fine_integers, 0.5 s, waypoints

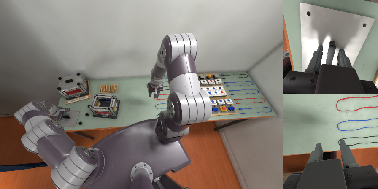R 328 -258 205, 0 1 -100, -25 -97 0, 44. L 503 440 17, 0 0 -100, 93 -37 0, 38. Base. Camera 4 -25 888, 45 -20 -87, -39 -92 0
32789,-25799,20547,-31103,4017,76,4398,50283,43989,1740,25981,17647,45,3827,0,0,0

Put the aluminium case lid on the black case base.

32765,-25831,20542,-31104,4017,77,4398,50296,43946,1803,26095,17559,166,727,-2,-8,-1
